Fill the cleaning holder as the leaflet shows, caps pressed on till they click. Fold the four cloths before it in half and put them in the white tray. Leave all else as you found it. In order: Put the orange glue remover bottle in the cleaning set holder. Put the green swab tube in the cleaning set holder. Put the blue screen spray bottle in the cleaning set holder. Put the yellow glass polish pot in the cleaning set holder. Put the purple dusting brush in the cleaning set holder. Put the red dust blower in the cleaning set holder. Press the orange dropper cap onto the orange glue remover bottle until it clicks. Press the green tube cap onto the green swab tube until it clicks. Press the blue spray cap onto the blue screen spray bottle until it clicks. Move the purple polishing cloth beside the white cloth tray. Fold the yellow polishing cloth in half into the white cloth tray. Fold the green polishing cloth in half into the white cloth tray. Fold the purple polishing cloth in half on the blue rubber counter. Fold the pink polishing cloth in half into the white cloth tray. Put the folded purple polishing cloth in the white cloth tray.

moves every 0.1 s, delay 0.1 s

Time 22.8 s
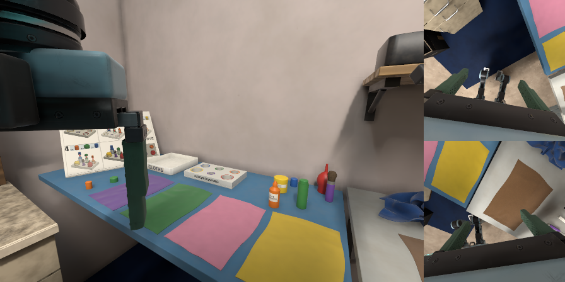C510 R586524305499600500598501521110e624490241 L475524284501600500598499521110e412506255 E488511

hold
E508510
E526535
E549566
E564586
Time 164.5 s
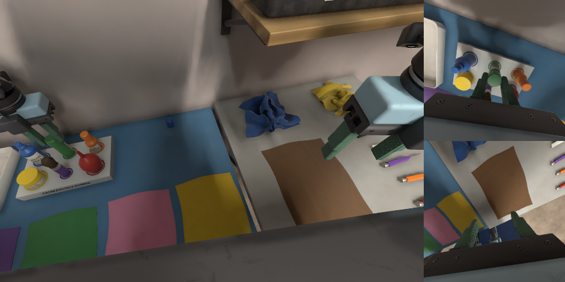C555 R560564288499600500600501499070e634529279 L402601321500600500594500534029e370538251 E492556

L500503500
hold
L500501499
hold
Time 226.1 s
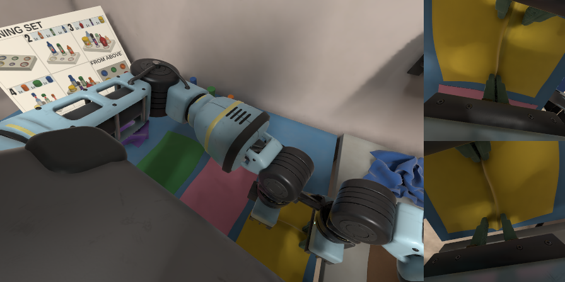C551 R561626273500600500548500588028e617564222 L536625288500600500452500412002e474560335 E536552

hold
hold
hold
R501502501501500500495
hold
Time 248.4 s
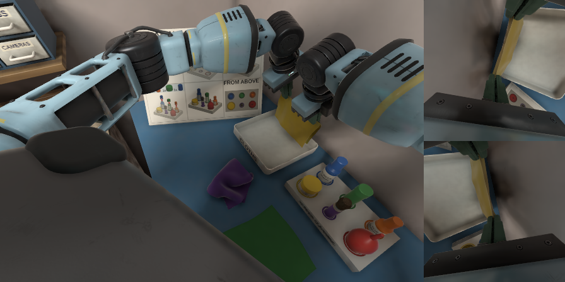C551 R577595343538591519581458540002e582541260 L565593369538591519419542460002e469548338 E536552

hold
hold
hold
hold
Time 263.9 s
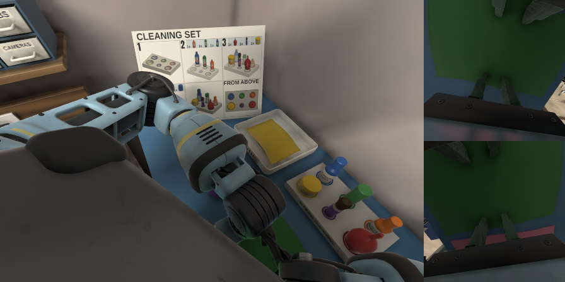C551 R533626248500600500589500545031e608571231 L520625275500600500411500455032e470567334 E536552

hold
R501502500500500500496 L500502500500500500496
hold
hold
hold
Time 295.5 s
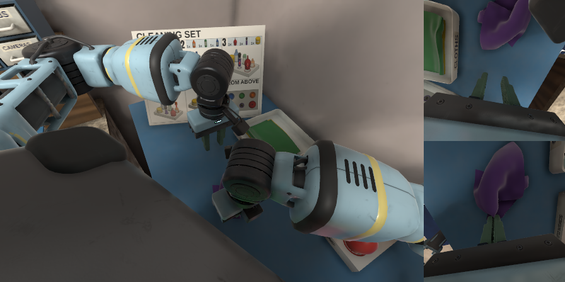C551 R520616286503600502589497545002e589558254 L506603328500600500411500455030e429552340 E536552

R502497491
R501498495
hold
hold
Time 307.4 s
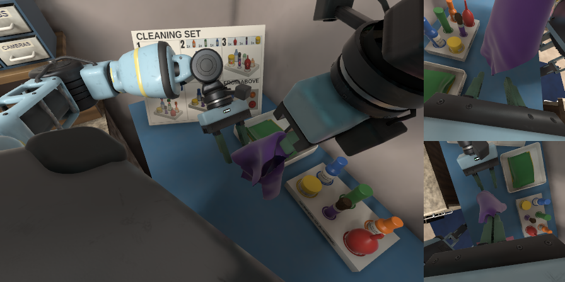C551 R532555292490597524591500541002e602529245 L521594311533570437411500454044e426561337 E536552

R503499494500514500500 L501489500496496498500
R504499494500515500500 L502488500496495498500
R505500494499515500500e502491496 L502488500497496498497
R505500494499515500500e502485494 L502488500497496498500
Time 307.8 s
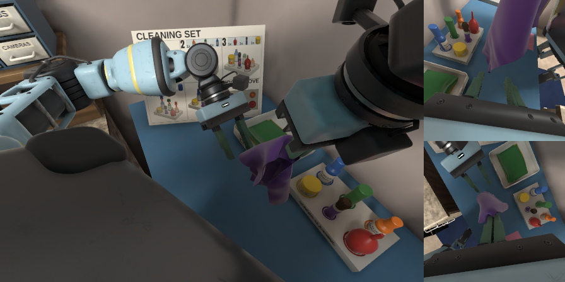C551 R534555289495597524598500519002e603527244 L522589312540565435415500448044e424561337 E536552

R504500495499516500500e502479492 L502489500496496498500
R504500494499516501500 L502490500496496498500
R504499494500515500500 L502489500497496497500
R504499494500515500500 L502491500497496497500
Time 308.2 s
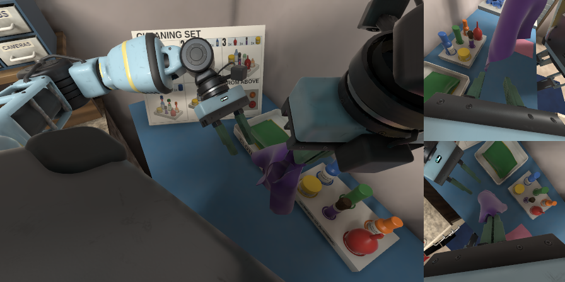C551 R536555286501597524600500495002e603520242 L522584312545561435418500443041e422560337 E536552

R504499495499515500500 L502492500497496498500
R504500495499516500500 L502492500497497498500
R504500495500516500500 L503492500498497498500
R504500495500515500500 L503493500498497498500
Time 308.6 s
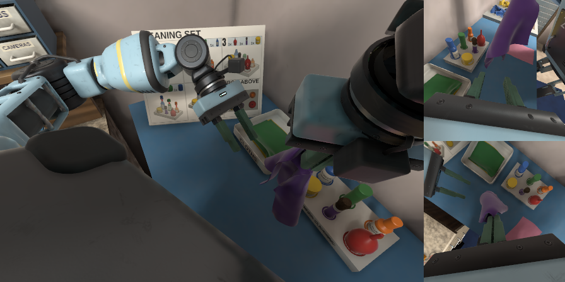C551 R537555284506597522597500475002e603518241 L523581311550557435421500439041e420560336 E536552

R504500495499515500500e499486495 L503493500498497498497
R504500495499516500500e499484494 L503493499497497498500
R504499495500516501500 L503493497497497498500
R504500495500515501500 L504493496498498498500
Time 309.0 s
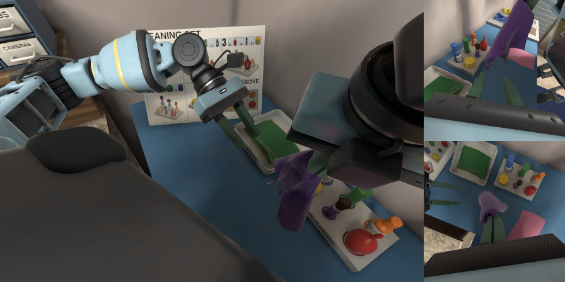C551 R539555282512597519587500450002e603513239 L525578311555552435424500435038e419560336 E536552

R504500495500515500500 L504493496498498498500
R504500496500515500500 L505493496498497498500
R503499496500515500500e498489496 L505494496498497498500
R504499496500516500500e498486494 L505494495498497498500
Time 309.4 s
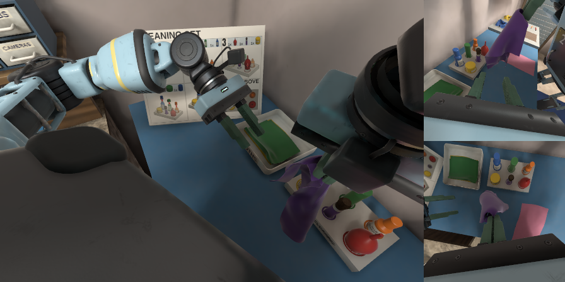C551 R541555280515597517575500434002e602511239 L526575310559549436426500433038e418560335 E536552

R504500496500516500500 L506494494498498499500e500497501
R504500496500515501500 L506495494498498499500
R504500496500515501500 L507494493498498498500
R505500496500516500500 L507495492498498498500
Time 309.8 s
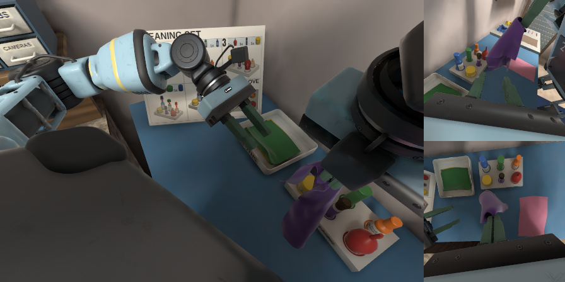C551 R543555278518598512555501416002e602507237 L529573307563546437429499430038e418560336 E536552

R504500496500516500500 L507495492499497498500
R504500497500515500500 L507495492499498498500
R504500497500515500500 L507495492498498499500
R505499497499516500500 L507496492498498499500
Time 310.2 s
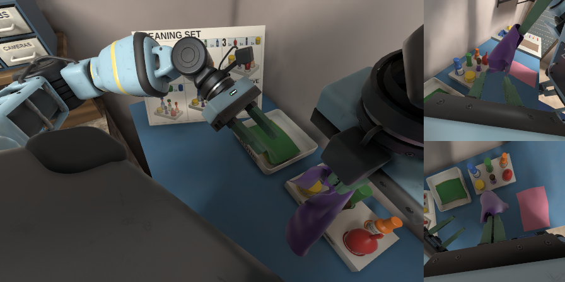C551 R545555277520598508534500406002e602506236 L532570303566542438431500427038e420561336 E536552

R505499497499516500500 L507496490499498498497
R504500497500515501500 L508496490499498498497
R504500497501515501500 L509497490
R504500497500515500500 L509497490499499499500
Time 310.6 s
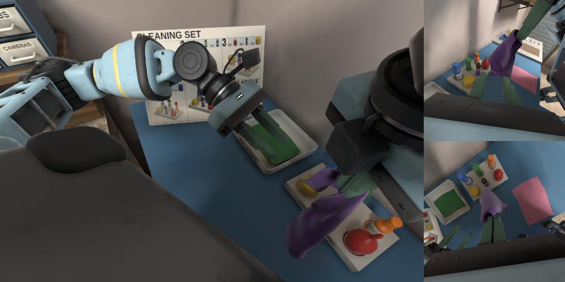C551 R547555275521598502511500401002e602504235 L536569299568540439434500425035e422561336 E536552

R504500497500515500500 L508498490499499498500
R503500498500512500500 L506498492499499499500e504498502
R503500499500510500500 L505499493499499499500
R502500499500507500500e499494496 L504499495
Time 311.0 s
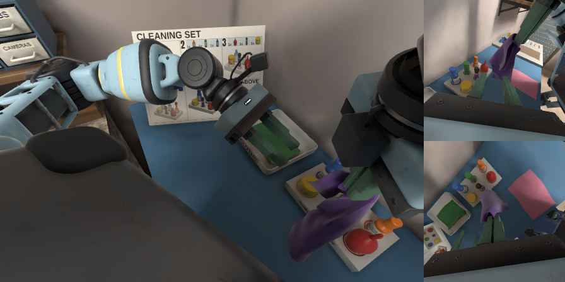C551 R548555274521598498491500400002e602503234 L539568295570538439435500424035e425561337 E536552

R501500499500504500500 L503500497
Re499494497
hold
hold
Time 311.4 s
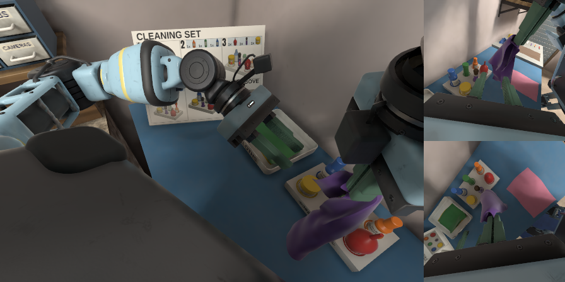C551 R549555274521598497485500401002e601501233 L540568294570537439435500424035e426561338 E536552

hold
hold
hold
hold
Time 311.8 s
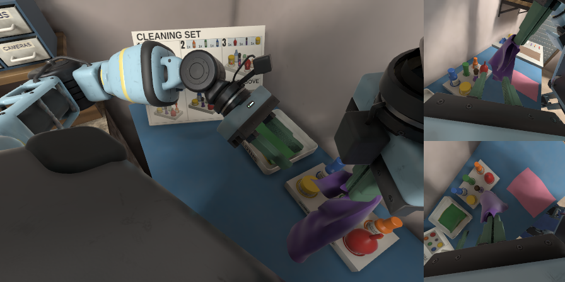C551 R549555274521598497486500401002e601501233 L540568294570537439435500424035e426561337 E536552

hold
hold
hold
hold
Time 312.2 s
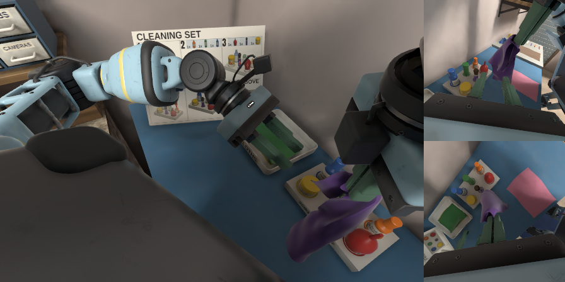C551 R549555274521598497486500401002e601501233 L540568294570537439435500424035e426561337 E536552

hold
hold
hold
hold
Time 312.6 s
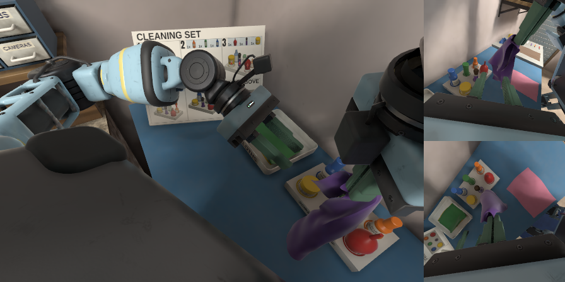C551 R549555274521598497486500401002e601501233 L540568294570537440435500424035e426561337 E536552

hold
L500500499
L501500498500500500497
L503500495
L504500493500500500497
L505500491
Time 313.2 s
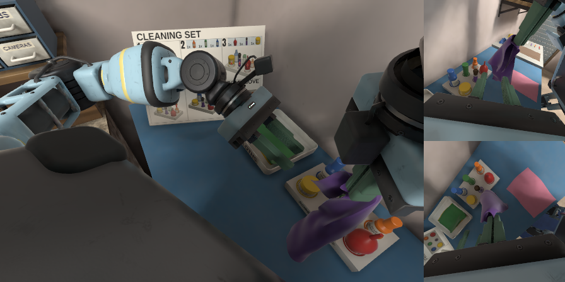C551 R549555274521598497486500401002e601501233 L540568293570537440435500424032e426561338 E536552

L505500489
L505501489
L506501490
L506501491
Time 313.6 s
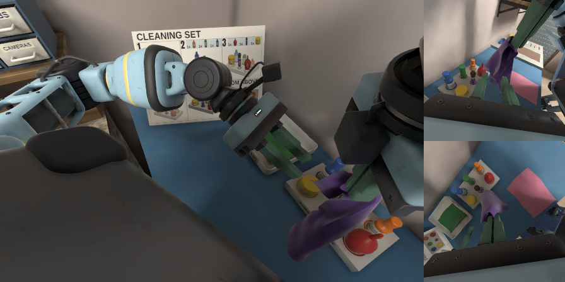C551 R549555274521598497486500401002e601501233 L542568289570537440435500424029e429561338 E536552

L506502492500500500497
L506503493
L507503493
L507503494
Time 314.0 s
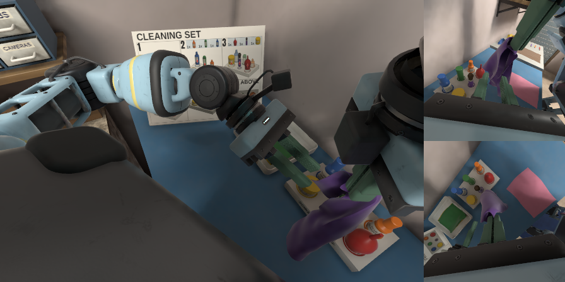C551 R549555274521598497486500401002e601501233 L545569285570537439435500424026e433562339 E536552

L506503495e507497502
L505503497
L505503498
hold
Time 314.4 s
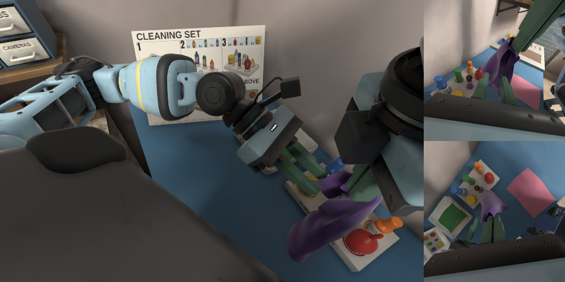C551 R549555274521598497486500401002e601501233 L548570283570537440435500424026e436561339 E536552

L502501499
hold
hold
hold
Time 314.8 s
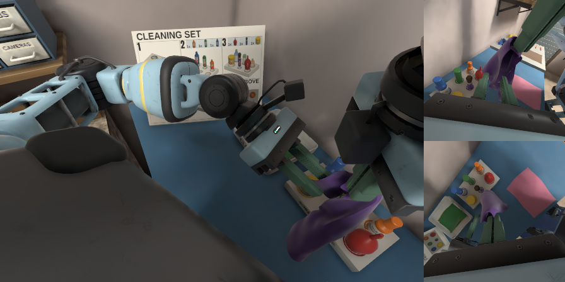C551 R549554274521598497486500401002e601501233 L549571282570537440435500424026e437562339 E536552

L500500500500500500487
hold
hold
hold
L500500500500500500487
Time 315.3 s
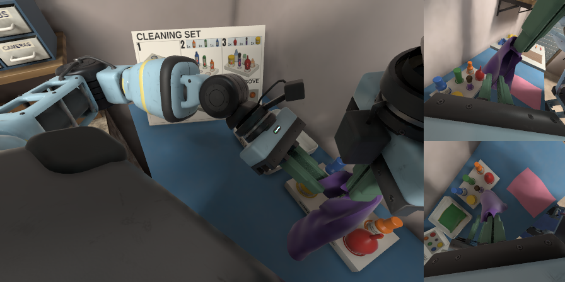C551 R549555274521598497486500401002e601501233 L549571282570537440435500424013e437562339 E536552

hold
hold
hold
hold
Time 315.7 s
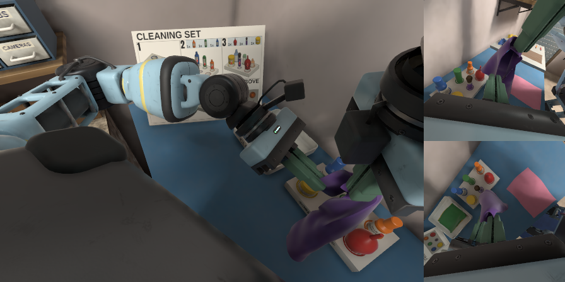C551 R549555274521598497486500401002e601501233 L549571282570537440435500424002e437562339 E536552

hold
R500500501500499500500 L499500501501500500500
R500500501500497500500 L498500502501501501500
R500500501500495500500 L497499503502501502500
R500500501500492500500 L496499505503502503500
R499501501500489500500 L494499507504503504500
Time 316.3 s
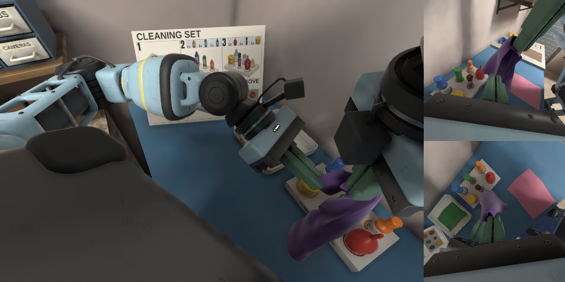C551 R549555274521598498490500401002e602501233 L548570283569539440434500425002e437561339 E536552

R499501502500486501500 L494498509504503505500
R499501503500485501500 L493498509505503506500
R499501503500485500500 L493498509505504506500
R498501502500484500500 L493497509505504506500
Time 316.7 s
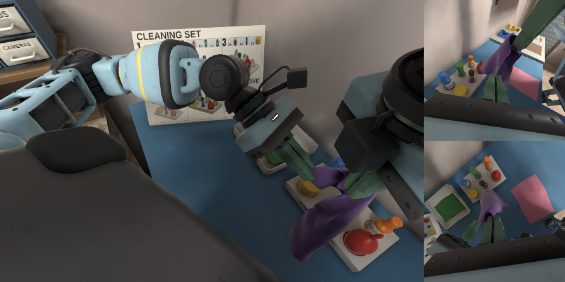C551 R548555275520598502510500400002e603503233 L545570287564548440431500427002e437557340 E536552

R498501502500484500500 L494498509505503505500
R499501503500485500500 L494497509506503505500
R499501503500485501500 L494497509506503506500
R499501503499484501500 L495497510506503506500
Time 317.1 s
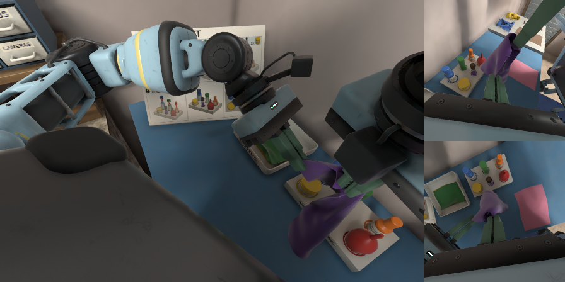C551 R548555276519598507533500406002e604505233 L543569291556558441428500431002e438553341 E536552

R499501503499484500500 L495497509506503505500
R498501503499485500500e502503500 L494497509506503505500
R498501503500485500500 L494497509506503505500
R498501503500484501500 L495497509506503505500
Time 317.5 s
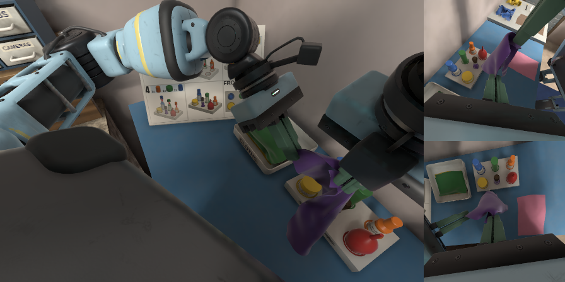C551 R547556278516598510554500416002e605508234 L540567295549567444425500434002e440549342 E536552

R498501503499484501500 L495496509506503506500
R498502504499485501500 L495497509506503506500
R498502505499485501500 L495497509506503505500e503488501
R498501505499484501500 L495496508506503505500e503486501
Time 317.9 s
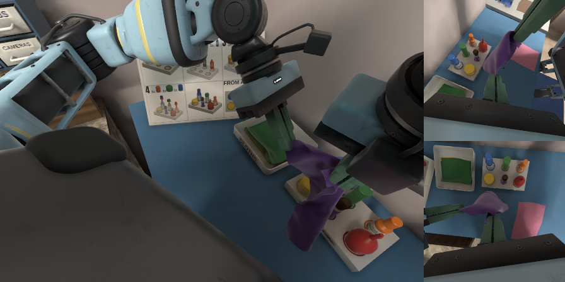C551 R546556279512599512572500431002e606511234 L538566299541576449422500438002e442544342 E536552

R498501504499484501500 L494496508506503505500
R498501504499485501500 L495496509506503505500
R498501504499485501500e501503501 L495496509507503505500
R498502504499485501500 L495496509507503505500
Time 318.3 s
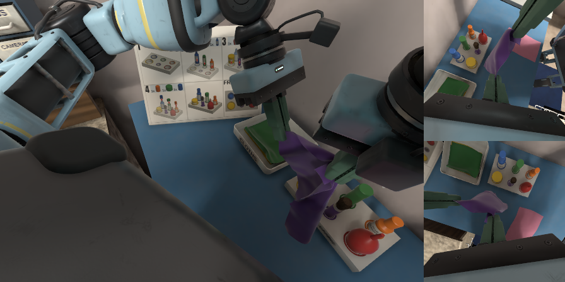C551 R545556281507599513587500450002e607513235 L535563303533583455419500441002e444538342 E536552

R498502504498485500500 L495497508506502504500
R498502504498484500500 L495497508506502504500
R497501504498484500500 L495496509507503504500
R498502504497485500500 L495496509507503505500
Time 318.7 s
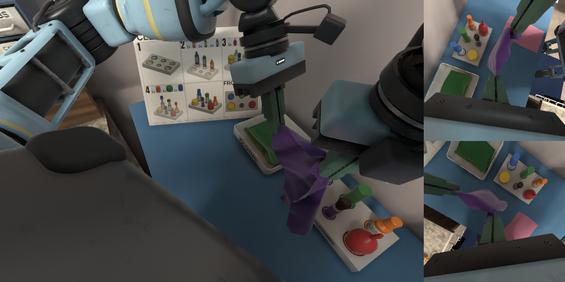C551 R544558283503599512596500472002e607516236 L533563306526589462417500444002e446535342 E536552

R498502504497485499500 L495496508507503505500
R498502505498485499500 L495496508507503504500
R497502505498485500500 L495496508507503504500
R497502505497485500500 L495496508506502504500
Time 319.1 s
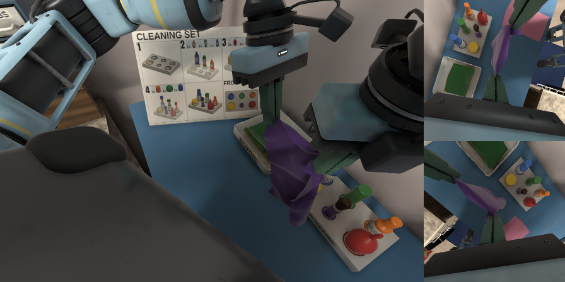C551 R543559285501600509600499494002e606519238 L531561310518594471415500448002e448531342 E536552

R498501505497485499500 L496496508506502504500
R498502505497484499500 L496496509507503504500
R497502505498485500500 L495496508507503505500
R497502504498485500500 L495496508507503504500
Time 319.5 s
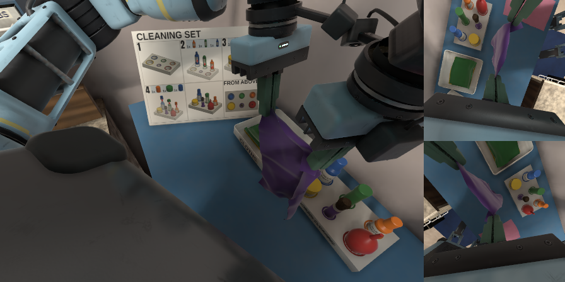C551 R542559287500600505598499518002e604521241 L529559314512597480413500451002e450527341 E536552

R498501504497486499500e496500504 L496496508507503504500
R498502504497488499500e495492502 L496496507506502503500
R499501503498490500500e496487499 L497497506505502502500
R500501501499493500500 L498498504504501502500
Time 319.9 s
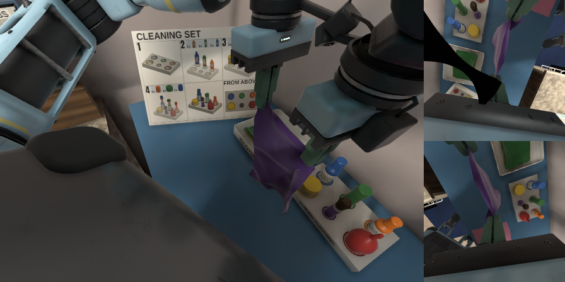C551 R541560289500600501593500538002e602521243 L527557317506599489411500454002e452524340 E536552

R500501500499496500500 L498499503
hold
L499500502
hold
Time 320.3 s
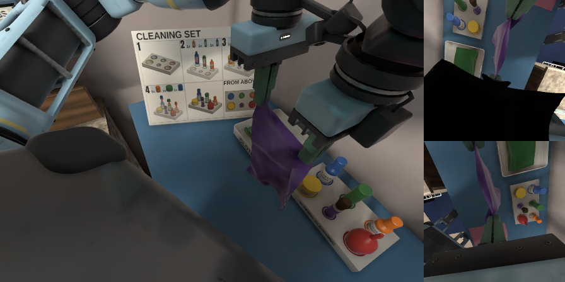C551 R541560290499600500589501545002e601519243 L527557318504600492411500455002e452523340 E536552

hold
hold
hold
hold
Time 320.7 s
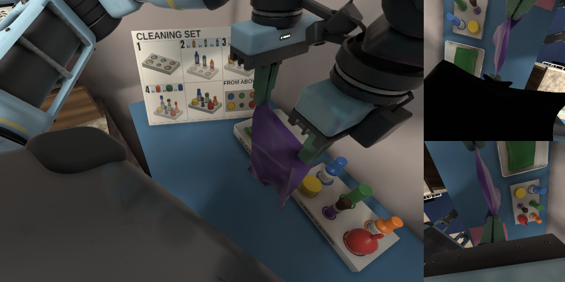C551 R541560290499600500589501545002e601519243 L527556318504600492411500455002e452523340 E536552

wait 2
B496500496
B485500486
B471500471
R499498495500500499500 B457501458
